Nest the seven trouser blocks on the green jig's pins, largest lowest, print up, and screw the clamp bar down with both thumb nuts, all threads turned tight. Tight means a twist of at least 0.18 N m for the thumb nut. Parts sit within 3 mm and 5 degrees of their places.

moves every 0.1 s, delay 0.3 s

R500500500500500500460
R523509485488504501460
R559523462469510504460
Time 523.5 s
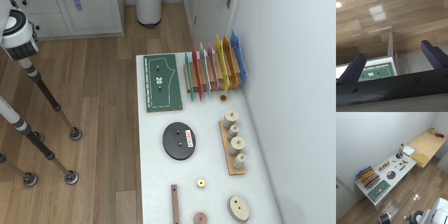C559 R407681494500600500491500600110e326655515

R582534447466514507500e596527529
R581538446479514508460e600518515
R564534455498513504460e584502500
R548528467514512497460e564488490
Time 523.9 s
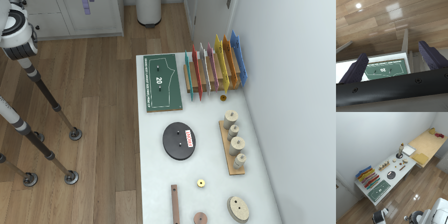C559 R422687484494596474499526597093e338659520

R539521479521512488465e541481487
R537514485521511480500
R536508488518508474500e513500497
R536503489514505470500e506512503
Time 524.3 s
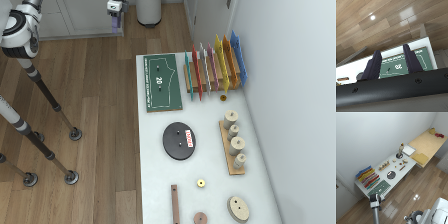C559 R446700468486596477516525596036e373661522

R534499490508498470500e499514505
R532494490502489472500e495505503
R527491491494479478500
R522489493486470483500
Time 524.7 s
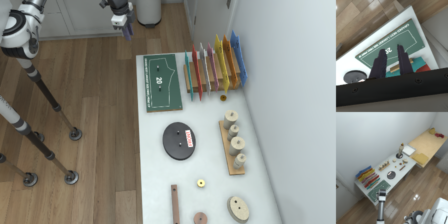C559 R460703462519598499528495596022e381660519

R516488494479463490500
R511486495473459497500
R505485495468458504500
R501485495465459509500
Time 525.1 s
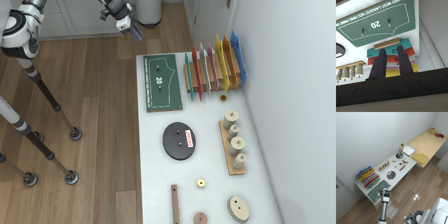C559 R471700459546589500495502600022e380661520

R497485495464462515500
R494484495463466520500
R491483495462472525500
R489481494460478529500
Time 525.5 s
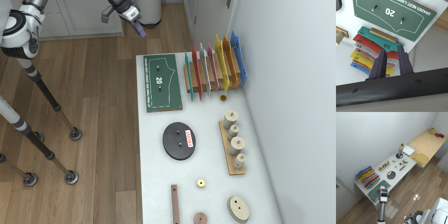C559 R472694457542590487441538571022e381662520

R487480494460486532500
R485480494461493533500
R483480495466501530500e514523499
R483480497471507525500e513520498
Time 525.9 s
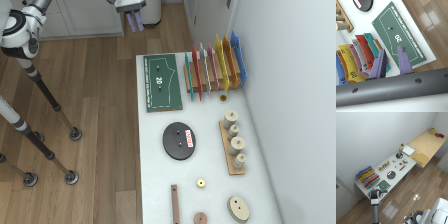C559 R469687454520585451408534521022e382668521

R487484498480508516500e510514498
R493492499
hold
hold
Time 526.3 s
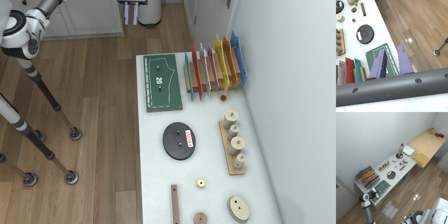C559 R463680453492561421401505514022e387678521

hold
B501500500
B507502500
B518505500
B531510500
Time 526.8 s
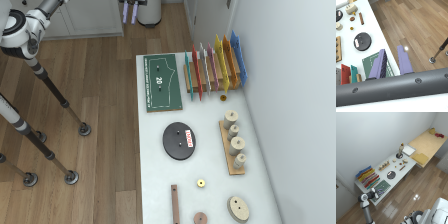C559 R461678453485553417402500517022e389680521

B543513499
B553516499
B560517499
B565519499
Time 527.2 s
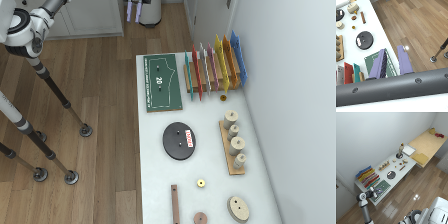C559 R467677455486553417402500517022e395680523

B566520499
B566520499
B562519499
B557517499
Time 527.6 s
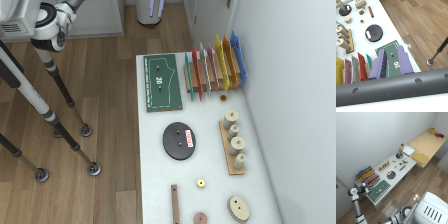C559 R490678463485553417402500518022e417680532

B549514499
B539511500
B527508500
B514505500
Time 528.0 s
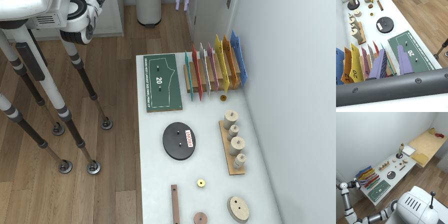C559 R515678473485553417402500518022e442680541

hold
hold
hold
hold
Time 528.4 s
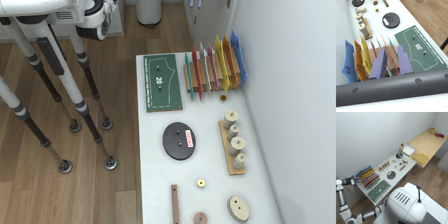C559 R527678477485553417402500518022e455680546

hold
hold
R502503502500499500500
R515518513500495500500
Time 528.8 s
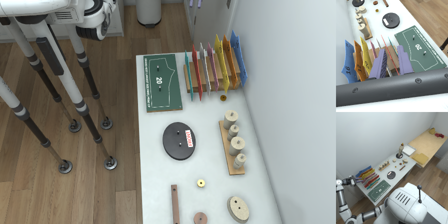C559 R526678477485553417402500518022e454680546

R530534525500491500500
R538544533500488500500
R539546533500488500500
R539546533500487500500e507518497
